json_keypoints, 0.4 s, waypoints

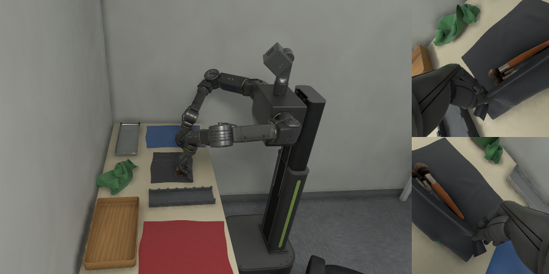R 478 -197 68, -31 0 -95, 95 0 -31, 0, tips 12 35 106, 19 42 105, 3 40 106, -11 38 102, -23 40 91. L 484 10 68, -32 0 -95, -95 0 32, 0, tips 13 -34 105, 18 -42 106, 3 -39 105, -10 -38 103, -23 -40 92. Base. Camera 636 1297 1069, -16 -84 -52, -99 14 7
{"right": {"points": [515.8, -196.9, 181.8, 468.6, -197.2, 71.0, 487.6, -197.3, 64.7], "thumb": [12.5, 34.7, 105.7], "index": [18.9, 41.6, 105.4], "middle": [2.6, 39.9, 106.2], "ring": [-11.0, 38.0, 102.0], "little": [-23.5, 40.1, 91.3]}, "left": {"points": [522.1, 10.4, 182.1, 474.5, 9.9, 71.4, 493.5, 9.9, 65.1], "thumb": [12.5, -33.9, 105.0], "index": [18.2, -42.1, 105.5], "middle": [3.2, -39.1, 105.3], "ring": [-10.5, -38.0, 102.6], "little": [-22.9, -40.0, 92.1]}, "base": [0.0, 0.0, 0.000]}

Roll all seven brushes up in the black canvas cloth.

{"right": {"points": [538.3, -197.4, 170.2, 480.2, -197.0, 64.7, 498.4, -196.9, 56.5], "thumb": [18.1, 75.5, 82.5], "index": [14.1, 19.3, 93.3], "middle": [4.9, 27.8, 99.1], "ring": [-11.0, 38.8, 102.5], "little": [-23.4, 40.0, 91.3]}, "left": {"points": [544.5, 10.5, 170.9, 486.2, 9.9, 65.5, 504.5, 10.0, 57.3], "thumb": [18.6, -71.6, 81.9], "index": [14.9, -19.3, 93.3], "middle": [4.3, -29.7, 99.8], "ring": [-10.5, -37.9, 102.6], "little": [-22.8, -39.9, 92.1]}, "base": [0.0, 0.2, 0.000]}
